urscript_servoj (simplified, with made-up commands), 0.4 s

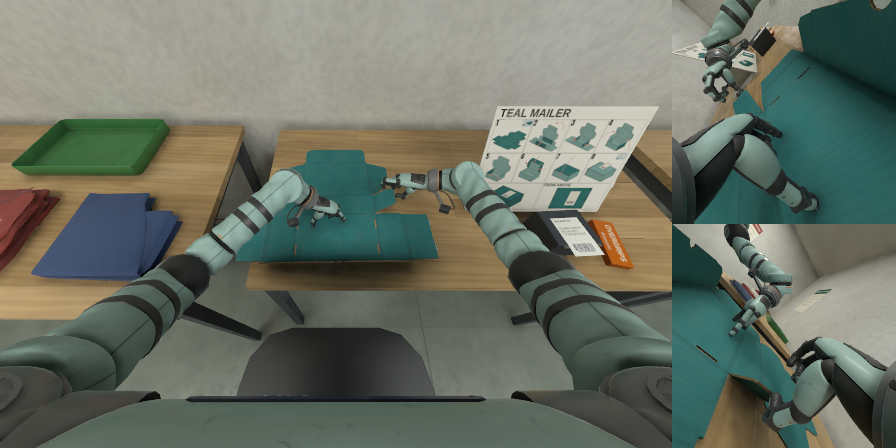R joints 42 33 -22 56 133 -76 -69, 571 -166 62, 19 50 -84, 16 83 53, 26, tips 13 13 90, 13 68 91, 5 36 63. L joints 43 19 -36 76 84 -79 -21, 494 19 11, 0 0 -100, -18 98 0, 60, tips 13 10 102, 13 -87 104, 5 -37 63. Torso joints 262. Base. Head 0 52. Camera 118 -2 595, 53 0 -84, 0 -100 0
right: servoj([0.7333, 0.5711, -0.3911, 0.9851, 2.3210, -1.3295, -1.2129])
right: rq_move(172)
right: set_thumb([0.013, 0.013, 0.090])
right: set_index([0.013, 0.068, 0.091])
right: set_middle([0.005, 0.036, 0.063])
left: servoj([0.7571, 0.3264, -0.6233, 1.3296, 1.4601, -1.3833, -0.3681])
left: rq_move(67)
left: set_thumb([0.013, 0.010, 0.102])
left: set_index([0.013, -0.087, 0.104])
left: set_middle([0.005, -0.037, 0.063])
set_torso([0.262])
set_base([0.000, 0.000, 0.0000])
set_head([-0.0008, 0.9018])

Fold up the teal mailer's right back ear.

right: servoj([0.7747, 0.6047, -0.4902, 0.9316, 2.2421, -1.3002, -1.2070])
right: rq_move(161)
right: set_thumb([0.014, 0.011, 0.090])
right: set_index([0.013, 0.069, 0.091])
right: set_middle([0.005, 0.036, 0.062])
left: servoj([0.7552, 0.3180, -0.6318, 1.3054, 1.4483, -1.3789, -0.3806])
left: rq_move(114)
left: set_thumb([0.013, 0.005, 0.103])
left: set_index([0.015, -0.074, 0.107])
left: set_middle([0.006, -0.036, 0.063])
set_base([0.000, 0.000, -0.0001])
